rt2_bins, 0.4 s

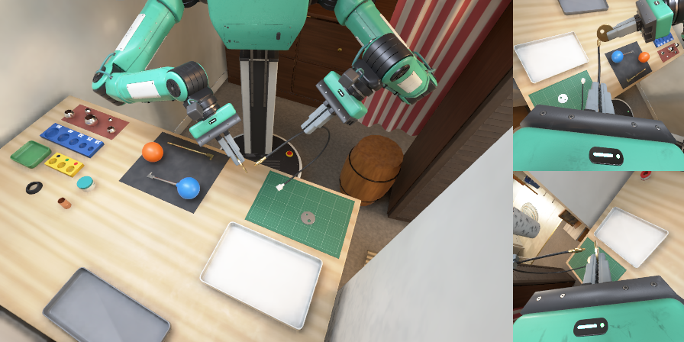R 676 -28 319, 50 55 -67, 47 -82 -32, 3. L 618 137 373, 18 -64 -75, -85 -49 21, 3. Base. Camera 1084 31 842, -58 -2 -81, -4 100 0

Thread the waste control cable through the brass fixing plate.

0 128 128 128 128 128 128 255 131 117 131 128 128 128 255 128 128 128
